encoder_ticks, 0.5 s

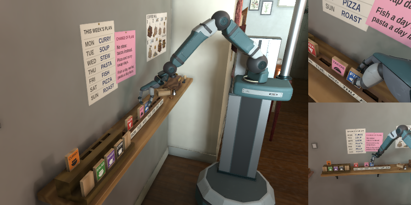R joints 60 41 98 -1 31, 411 -548 91, 35 3 -94, 9 -100 0, 16, tips 15 31 125, 21 63 125, 4 61 126. Torso joints 669. Base. Camera 1516 -88 607, -86 -32 -39, -35 94 0
2731,2512,3167,2040,2406,16,15,31,125,21,63,125,4,61,126,669,0,0,2048

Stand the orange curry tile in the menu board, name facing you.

2731,2491,3168,2060,2406,21,15,29,124,21,65,125,4,65,125,669,0,0,2048
